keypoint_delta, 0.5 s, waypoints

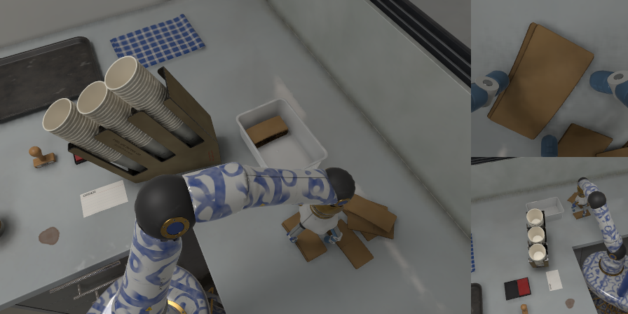R 174 805 262, -2 100 -1, 87 2 49, 83, tips 0 -50 146, 43 25 147, -43 25 147. Base. Camera 831, -2 86 52, 100 3 0

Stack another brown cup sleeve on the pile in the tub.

R500508499505501504497499499t500501500i500500500m500500500 B500500500
